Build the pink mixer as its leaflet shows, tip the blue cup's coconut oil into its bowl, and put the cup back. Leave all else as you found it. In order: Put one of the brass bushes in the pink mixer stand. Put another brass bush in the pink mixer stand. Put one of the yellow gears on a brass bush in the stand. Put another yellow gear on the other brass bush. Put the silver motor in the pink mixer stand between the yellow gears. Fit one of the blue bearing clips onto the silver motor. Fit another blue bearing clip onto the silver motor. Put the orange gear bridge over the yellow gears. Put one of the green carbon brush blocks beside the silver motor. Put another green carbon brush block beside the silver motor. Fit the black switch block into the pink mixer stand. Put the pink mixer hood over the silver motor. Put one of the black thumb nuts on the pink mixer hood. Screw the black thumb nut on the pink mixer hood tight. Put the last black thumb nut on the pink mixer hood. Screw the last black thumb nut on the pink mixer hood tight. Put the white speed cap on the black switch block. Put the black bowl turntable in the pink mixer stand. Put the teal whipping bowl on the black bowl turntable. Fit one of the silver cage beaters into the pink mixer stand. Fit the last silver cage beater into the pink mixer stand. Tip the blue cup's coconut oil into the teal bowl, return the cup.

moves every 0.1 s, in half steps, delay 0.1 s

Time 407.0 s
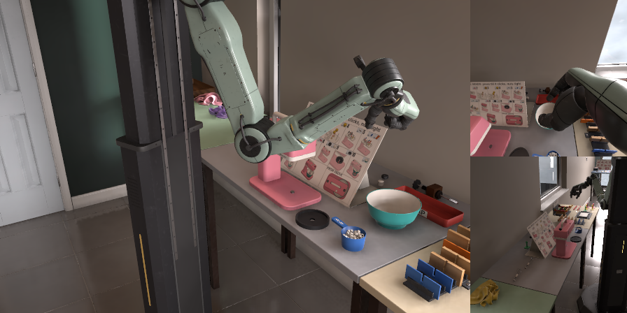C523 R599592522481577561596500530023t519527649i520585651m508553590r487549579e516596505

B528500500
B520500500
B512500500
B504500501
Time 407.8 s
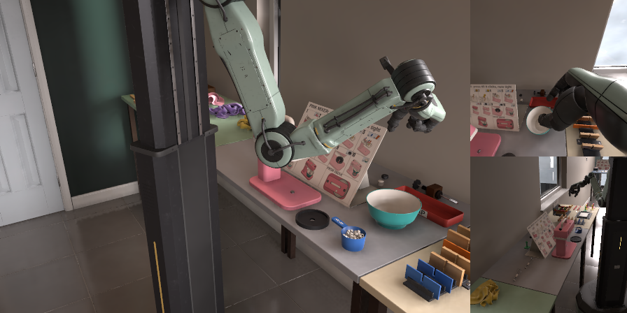C523 R607592521479577560594499533023t519527649i520585651m508553590r487549579e525596502

B500500550
R500500503 B500500556
B500500558
B500500556
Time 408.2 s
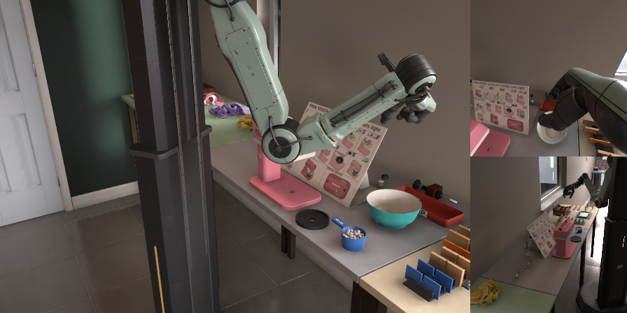C523 R607592542469577556588500548023t519527649i520585651m508553590r487549579e529596510

B500500551
B500500544
B500500535
B500500524
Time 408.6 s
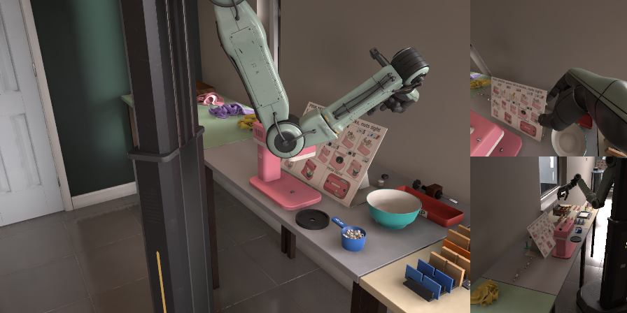C523 R603592561461577551580500561023t519527649i520585651m508553590r487549579e530596517

B500500511
R500500497
R501500496
hold
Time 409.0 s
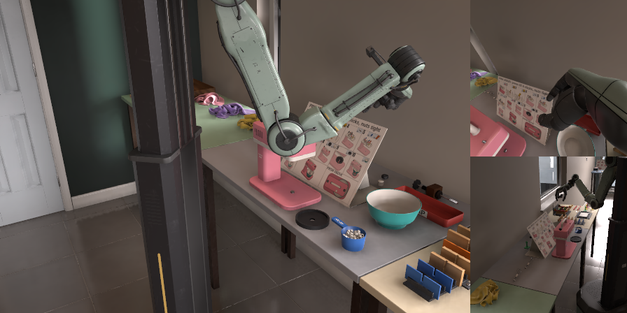C523 R602592565460577550578500563023t519527649i520585651m508553590r487549579e531596518

hold
hold
hold
R500504500
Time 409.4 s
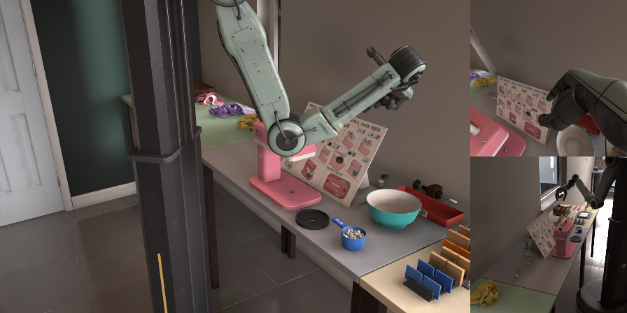C523 R602592565460577550578500563023t519527649i520585651m508553590r487549579e531596518

R500512500e500512500
R500522500e500524500
R500530500e503532500
R500536500e500538500
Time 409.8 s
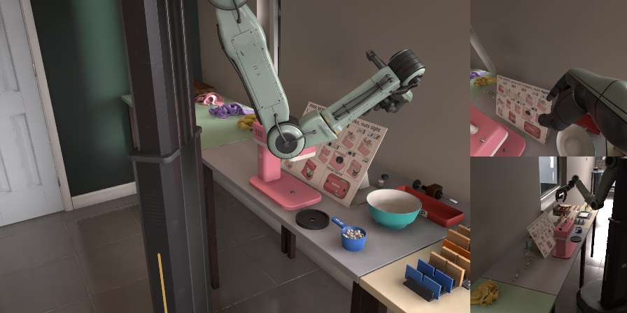C523 R602597565460577550578500563023t519527649i520585651m508553590r487549579e531601518

R500546500e497542500
R500550500e494542501
R500544500e497540500
R500540500e500540500
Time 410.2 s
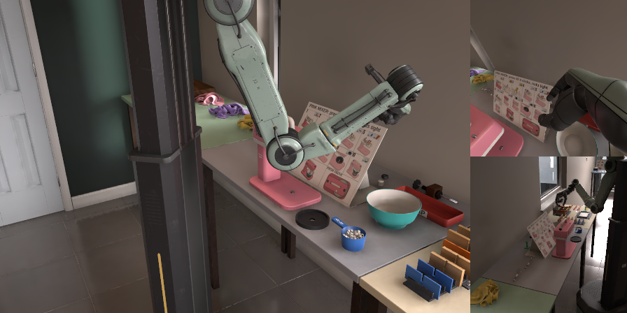C523 R602606565460577550578500563023t519527649i520585651m508553590r487549579e530610518

R500538500e500540500
R500540500e500540500
R500542500e500540500
R500540500e500540500
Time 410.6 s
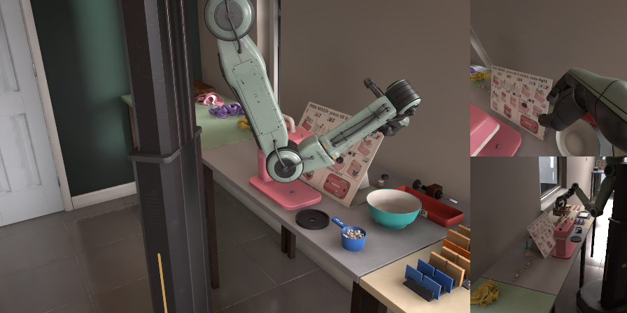C523 R602616565460577550578500563023t519527649i520585651m508553590r487549579e530619518

R500538500e500540500
R500538500e501540498
R500540500e500540500
R500538500e500540500
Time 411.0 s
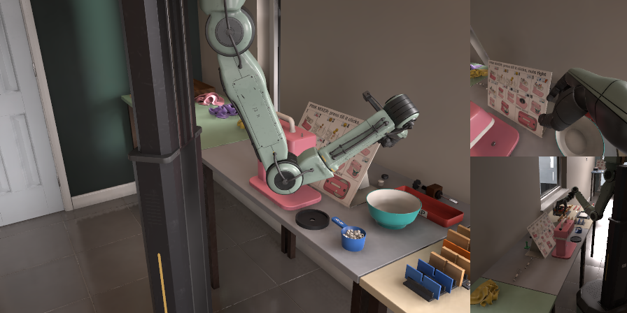C523 R602624565460577550578500563023t519527649i520585651m508553590r487549579e530628518

R500540500e500540500
R500540500e500540500
R500538500e501540498
R500540500e500540500
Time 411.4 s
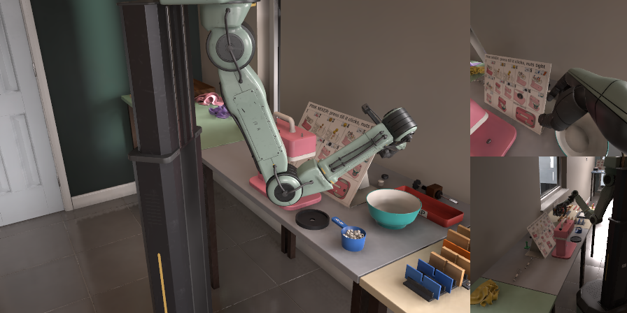C523 R602634565460577550578500563023t519527649i520585651m508553590r487549579e530637518

R500538500e500540500
R500538500e500540500
R500540500e500540500
R500540500e500540500
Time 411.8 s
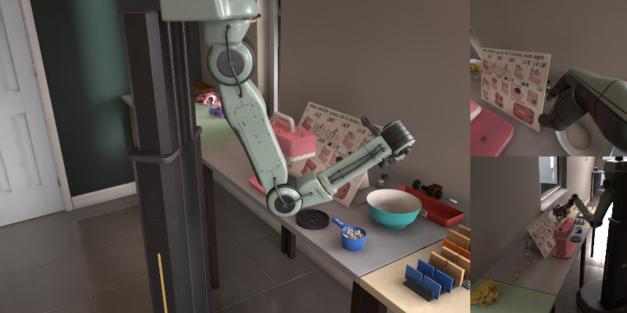C523 R602642565460577550578500563023t519527649i520585651m508553590r487549579e530646518

R500538500e500540500
R500534500e503540500
R500526500e506538499
R500516500e506524499
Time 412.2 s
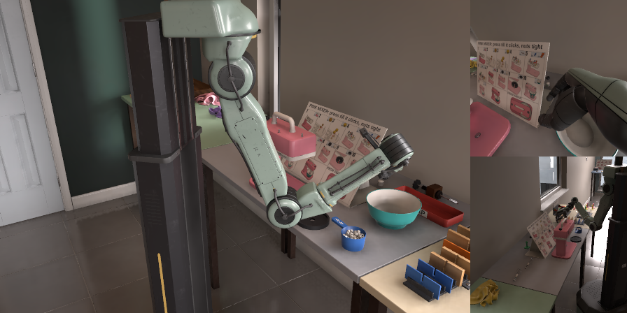C523 R602650565460577550578500563023t519527649i520585651m508553590r487549579e531655518

hold
R498502499
hold
hold
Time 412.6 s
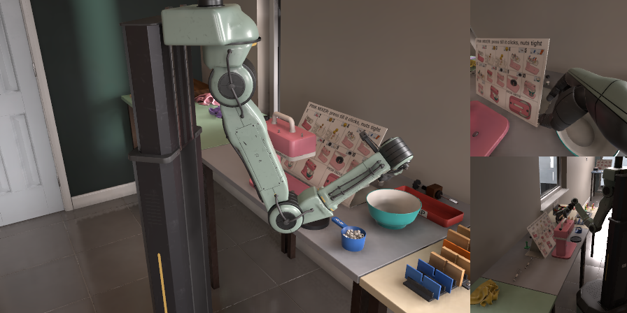C523 R602652565460577550578500563023t519527649i520585651m508553590r487549579e531656518

hold
R518506509
R538512523500498503500
R559516532501496506500
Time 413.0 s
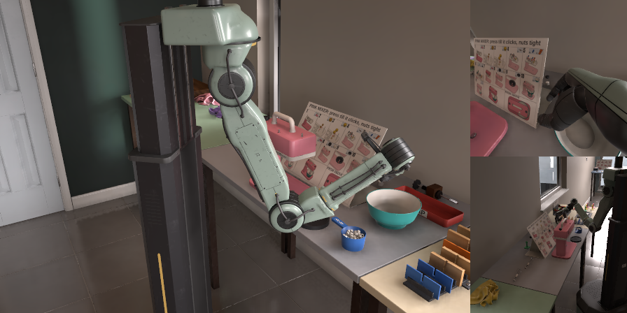C523 R606653567459576550577500564023t519527649i520585651m508553590r487549579e534654519

R573518537499496507500
R575520547497494510500
R574520554495492509500
R569520565494492508500
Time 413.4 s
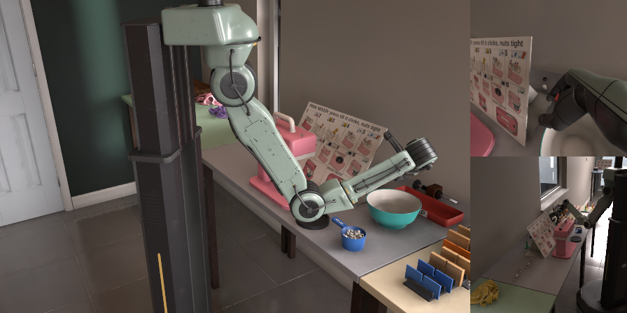C523 R624658579449573545572509569023t519527649i520585651m508553590r487549579e550646523

R560520573495492509500
R551520577497492508500
R548518574496494505500
R542516566496496505500
